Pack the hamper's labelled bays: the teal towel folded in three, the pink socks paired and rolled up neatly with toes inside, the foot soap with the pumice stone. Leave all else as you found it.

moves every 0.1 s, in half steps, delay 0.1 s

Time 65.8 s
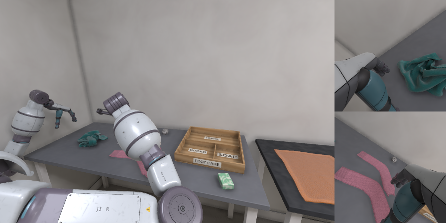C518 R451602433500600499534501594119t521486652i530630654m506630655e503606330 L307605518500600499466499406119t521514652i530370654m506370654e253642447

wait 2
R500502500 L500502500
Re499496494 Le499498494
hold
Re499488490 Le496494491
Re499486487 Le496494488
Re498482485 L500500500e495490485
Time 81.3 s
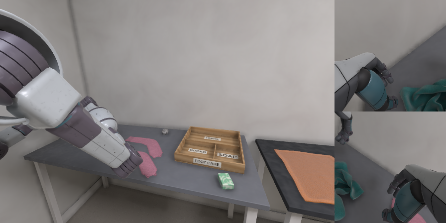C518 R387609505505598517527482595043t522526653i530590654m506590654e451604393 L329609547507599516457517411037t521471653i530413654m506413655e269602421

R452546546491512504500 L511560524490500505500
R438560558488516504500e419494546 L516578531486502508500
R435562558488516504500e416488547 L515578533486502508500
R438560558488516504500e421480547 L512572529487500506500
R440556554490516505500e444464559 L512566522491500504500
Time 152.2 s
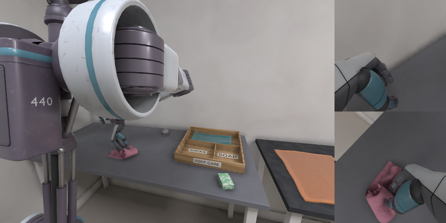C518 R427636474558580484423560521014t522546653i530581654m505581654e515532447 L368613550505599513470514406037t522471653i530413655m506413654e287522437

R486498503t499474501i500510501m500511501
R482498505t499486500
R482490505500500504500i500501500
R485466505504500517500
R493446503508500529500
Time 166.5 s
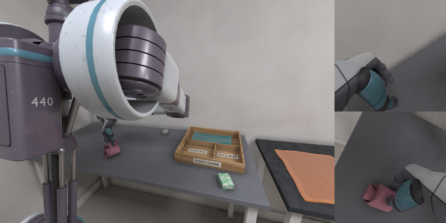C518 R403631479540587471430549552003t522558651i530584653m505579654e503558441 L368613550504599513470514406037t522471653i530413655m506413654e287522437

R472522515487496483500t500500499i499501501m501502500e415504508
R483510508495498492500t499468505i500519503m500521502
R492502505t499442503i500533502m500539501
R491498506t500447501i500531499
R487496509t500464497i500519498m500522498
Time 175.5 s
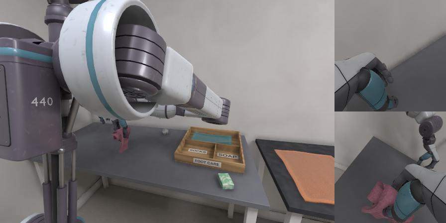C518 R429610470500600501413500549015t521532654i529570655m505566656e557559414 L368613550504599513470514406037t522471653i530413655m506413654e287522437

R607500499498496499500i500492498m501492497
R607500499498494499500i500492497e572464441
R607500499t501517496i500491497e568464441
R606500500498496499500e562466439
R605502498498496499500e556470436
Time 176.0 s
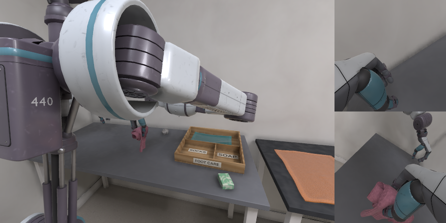C518 R457610470500600500411500545014t522532654i530569655m506566656e576551398 L368613550504599513470514406037t522471653i530413655m506413654e287522437

R607498499500496500500m500492496e552470436
R607500499498496499500e548472438
R607502499498496499500e542474441
R606498500498496499500
R606498500500496500500
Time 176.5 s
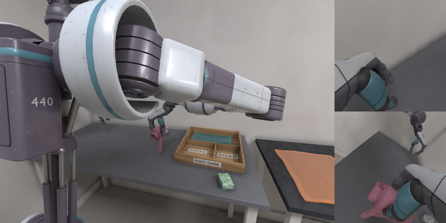C518 R485609470500600501409500542014t522532654i530569655m505565656e588544381 L368613550505599513470514406037t522471653i530413655m506413654e287522437

R607502499498496499500
R607500499498496499500
R607500499498496499500e523478453
R605502498500494500500e520478456
R606500500
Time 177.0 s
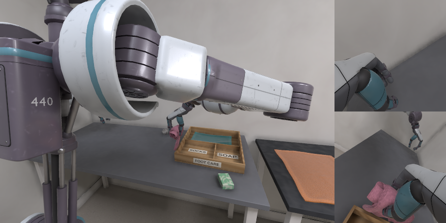C518 R516609470500600501407499537014t522532654i530569655m505565656e595539367 L368613550504599513470514406037t522471653i530413655m506413654e287522437

R602500500498496499500
R584500498
R558500498498498499500
R528500501
hold
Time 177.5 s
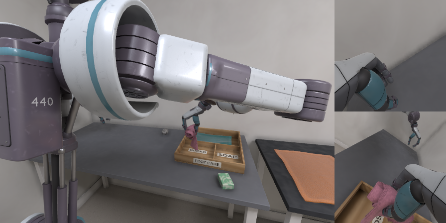C518 R532609470500600500407500536014t522532654i530569655m505565656e597537361 L368613550504599513470514406037t522471653i530413655m506413654e287522437

R500500500
hold
hold
hold
hold
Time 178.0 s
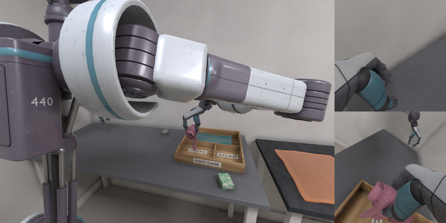C518 R532609469500600500407500536014t522532654i530569655m505565656e597537361 L368613550504599513470514406037t522471653i530413655m506413654e287522437

hold
hold
hold
hold
hold
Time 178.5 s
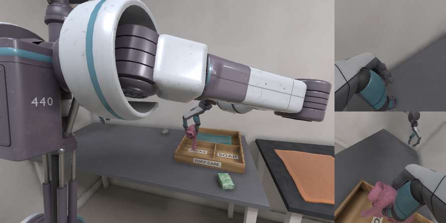C518 R532609470500600500407500536014t522532654i530569655m505565656e597537361 L368613550504599513470514406037t522471653i530413655m506413654e287522437

hold
hold
hold
hold
hold
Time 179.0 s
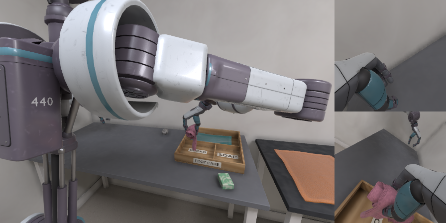C518 R532609470500600500407500536014t522532654i530569655m505565656e597537361 L368613550504599513470514406037t522471653i530413655m506413654e287522437

hold
hold
hold
hold
hold
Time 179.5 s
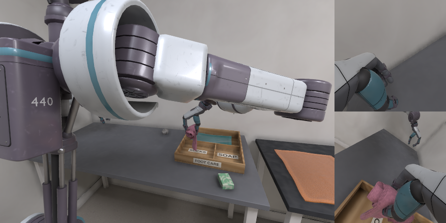C518 R532609470500600500407500536014t522532654i530569655m505565656e597537361 L368613550504599513470514406037t522471653i530413655m506413654e287522437

hold
hold
hold
hold
hold
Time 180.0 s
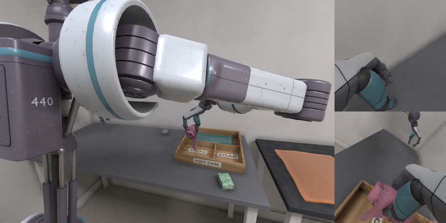C518 R532609470500600500407500536014t522532654i530569655m505565656e597537361 L368613550504599513470514406037t522471653i530413655m506413654e287522437

hold
hold
hold
hold
hold
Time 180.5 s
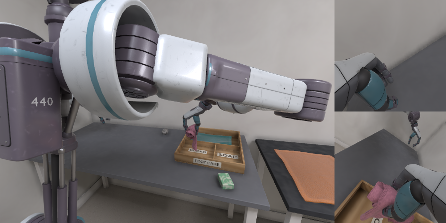C518 R532609470500600500407500536014t522532654i530569655m505565656e597537361 L368613550504599513470514406037t522471653i530413655m506413654e287522437

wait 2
R500530500
R503560499e495518504
R507578497e492524505
R510572499e492522502
R518562495
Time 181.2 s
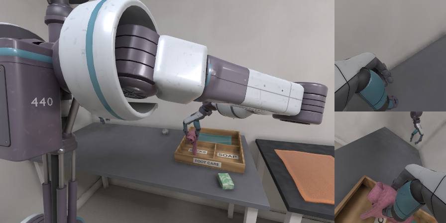C518 R533621469500600499407500536014t522532655i530569655m505565656e596542362 L368613550504599513470514406037t522471653i530413655m506413654e287522437

R525554490
R532548487
R532544487
R535544486
R532542487
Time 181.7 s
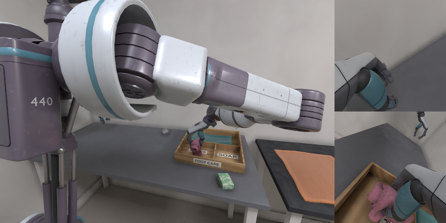C518 R540635467500600500407500536014t522532654i530569655m505565656e595546359 L368613550504599513470514406037t522471653i530413655m506413654e287522437

R519526493
R507510497
hold
hold
hold
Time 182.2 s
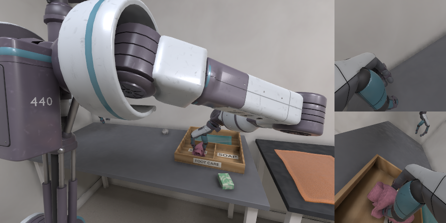C518 R544639465500600500407500536014t522533654i530569655m505565656e595547358 L368613550504599513470514406037t522471653i530413655m506413654e287522437

hold
hold
R499502502 L522500502499508502500t500501500m500499500
R496500502t499507498i500503500m501504500 L548500502499518502500t500504500i500496500m500496500
Rt499487500i500525502m500524502 L579502505499528502500t500507500i500493500m500492500
Rt499472499i500536501m501547500 L600502506498534503500t500510500i500490500m500490500
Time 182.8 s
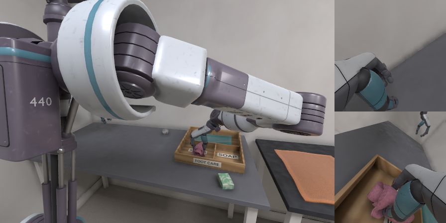C518 R543639465500600500407500536025t522531654i530578656m505574657e594547358 L377613550505599512459513410045t521475653i530409655m506409654e290523441

Rt499470499i500538498m501537498 L610502505498538503500t500511500i500489500m500489500e551504558
Ri500523497m501520497 L610502505498540503500t500511500i500489500m500490500e554500560
Rt500492499i500509498m500508498 L608502504498540503500t500511500i500490500m500490500e560500559
R500496500t500499500 L608502504498538503500i500493500e565504558
R500478500 L608498504498538503500e568506557
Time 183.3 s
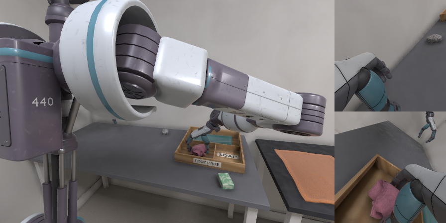C518 R543639465500600500407500536091t521501653i530614654m506612655e594547358 L403614551505600508432510427075t521490653i530394655m506394654e305524456

R499464497e510478495 L609506502498540503500e574512556
R500436500 L609506502498540503500
R502410501 L609498507499538502500
R506412487500498500500 L608504504498538503500
R510424473500496500500i500499500m500499500 L609508502498540503500e596526546
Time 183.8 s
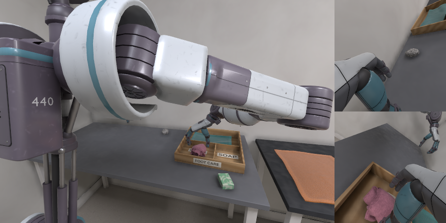C518 R543624465501600500407501536091t521502653i530614654m506614655e598539355 L432615553505600505411506455079t521492653i530392655m506392654e326530470

R521440454499494502500t500502500i500497500 L611502503500540504500
R531462435499490502500t501507501i500494501m500498500 L610500505500538504500
R539486418499488502500t500502500i500499500 L609504502498538503500
R543502409499486502500t500503500i500497500m500498500e512466428 L609502502498538503500e626520529
R544508407497486501500t500497499i500501500 L611502503500538504500e637512527
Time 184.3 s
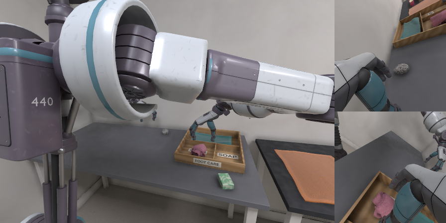C518 R551613450500600501404500528085t521506654i530610655m506612655e601531339 L460616553503600501401503490079t521492653i530392655m506392654e356536480

R544508407498486499500t500499500i500499500 L606502505500538504500e644510519
R545510405500486500500t500506500i500495500m500497500 L588506503500532504500
R545508405499486502500t500502500i500499500m500498500 L564502503501522503500
R542508406497486501500t500504500i500498500m500498500 L532498501501510503500
R539508411498488499500t500499500i500501500
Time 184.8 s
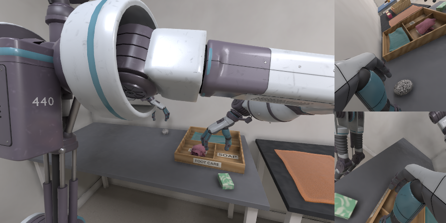C518 R564615423500600501401500514079t521508654i530607655m506609655e602521320 L483616554500600500402500518079t521492653i530392655m506392654e384538483

R532506426498490499500 L497500501500500500500
R524502447497492501500i500501500
R513504472
R507502493
R502502501500500500500
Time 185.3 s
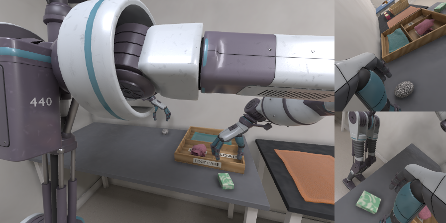C518 R569616410500600500400500509080t521508654i530608655m506609655e601517312 L483616554500600500402500518079t521492653i530392655m506392654e384538483

hold
hold
hold
hold
L499500502
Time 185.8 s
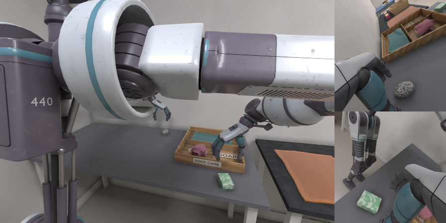C518 R569616411500600500400500509080t521508654i530608655m506609655e601517312 L483616554500600500402500518079t521492653i530392655m506392654e384538483

hold
hold
hold
R483522478500496500500 L524522484500506500500
R468546457500492500500 L544546471500514500500
R469562455 L545564467500514500500
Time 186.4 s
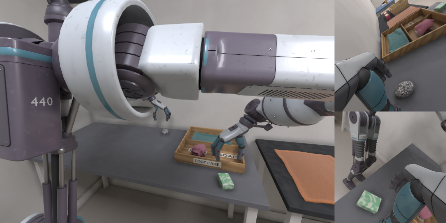C518 R566621406500600500400500506080t521508654i530608655m506609655e601517311 L487621551500600499403500522079t521492653i530392655m506392654e389541482

R480560471500496500500 L529558480502508501500e540526489
R490558486 L513556494e532522490
R496560495 L504560498e532526487
R500560500 L498564499e530530486
R501554503 L500554500e530526486
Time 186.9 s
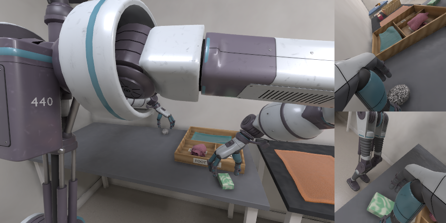C518 R563637402500600500400500505080t521508654i530608655m506609655e601522314 L491636549500600500403500526079t521492653i530392655m506392654e399548478

R500536500 L500534500e520518491
R499514497 L501512498e507506497
L500498500e500498500
hold
hold
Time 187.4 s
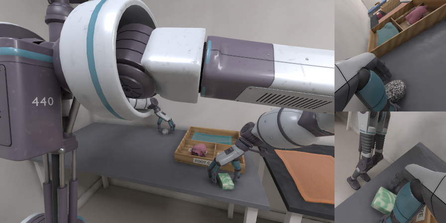C518 R563641402500600500400500505080t521508654i530608655m506609655e601524315 L491641549500600500403500526079t521492653i530392655m506392654e401551477

hold
R502500504
L502500501
hold
R500498500
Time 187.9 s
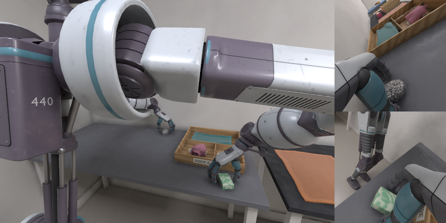C518 R563641402500600500400500505080t521508654i530608655m506609655e601524315 L491641549500600500403500526079t521492653i530392655m506392654e402551477

hold
hold
Rt500502500i500497500m500496500 Lt500496500i500503500m500503500
R497500501t500505500i500493500m500493500 L503500499t500492500i500507500m500507500
Rt500509500i500491500m500490500 Lt500489500i500510500m500510500
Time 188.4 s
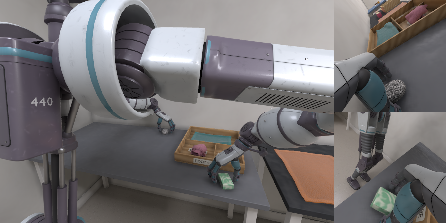C518 R563641403500600500400500505074t521510654i530605655m506605655e601524315 L491641549500600500403500526073t521489653i530395655m506395654e402551477

Rt500510500i500490500m500490500 Lt500489500i500511500m500511500
Rt500510500i500489500m500489500 Lt500490500i500511500m500511500
R501500498t500509500i500489500m500489500 Lt500491500i500510500m500511500
Rt500496500i500495500m500495500 Lt500493500i500505500m500505500
Rt500499500i500499500m500499500 L499500502t500500499i500502500m500500499
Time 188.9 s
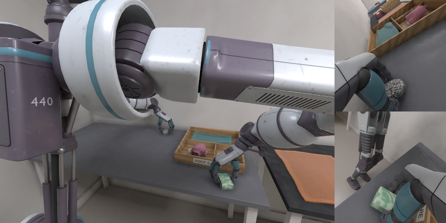C518 R563641402500600500400500505050t521520654i530590655m506590655e601524315 L492641549500600500403500526047t521477654i530409655m506410655e402551477

R502500501t500507499i500497499m500499499 Lt500493498i500505499m500501499
Rt501515498i500492499m500496499 Lt501487497i500509498m500504499
Rt501518497i500489498m500494498 L498500499t501484498i500510498m500505499
Rm500493498 Lt501484498i500512498m500506499
Rt501517497i500487497m500492498 Lm500506499
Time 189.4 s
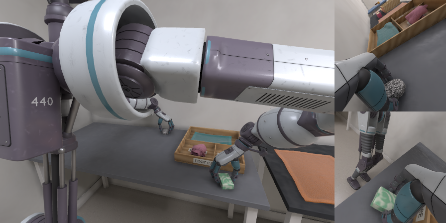C518 R563641403500600500400500505047t522522653i530589655m505590654e601524315 L491641549500600500403500526045t521476653i530410655m506410654e402551477

R500496500 L500498500t502484497
R502482501 L500492500
R502460501 L500482500
R501434503 L499470497
R501416503 L499462497
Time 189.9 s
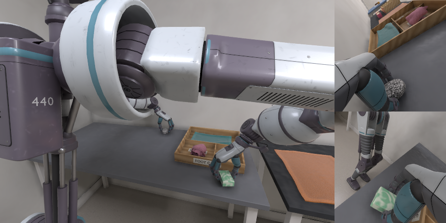C518 R563634403500600500400500504047t522521653i530588654m505589654e601520313 L491638549500600500403500526045t522476653i530410655m506411654e399549478

R504410509500502500500 L499456497
R507418516500504500500 L499456497498500499500
R508436524500512500500 L499460497
R509454527499520502500 L499462497e478476512
R511472528499530502500 L499458497
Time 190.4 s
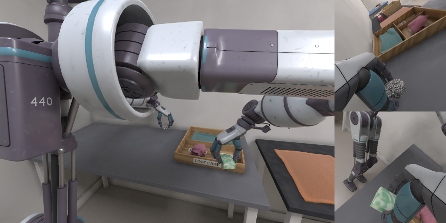C518 R565614408500600500401500513047t522521653i530588654m505589654e601514308 L491627548500600500403500526045t522476653i530410655m506411654e393544480

R511486528500536500500 L500456493
R513494532502538501500 L499458490
R514496535502540501500 L499460487
R515500536501540498500 L497466482
R513502536501540498500 L495472473498498499500
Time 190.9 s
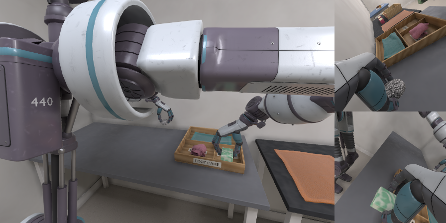C518 R569613417500600499413501549047t522521653i530588654m505589654e601513307 L491616544500600500403500526045t522476653i530410655m506411654e386539482

R512502538502538501500 L496476465499496497500e450484504
R514502537502538501500 L495478459499494497500
R514502537501540498500 L494484454499494497500
R514502537501540498500 L495488452498494496500
R513502539503538499500 L493494451498494496500
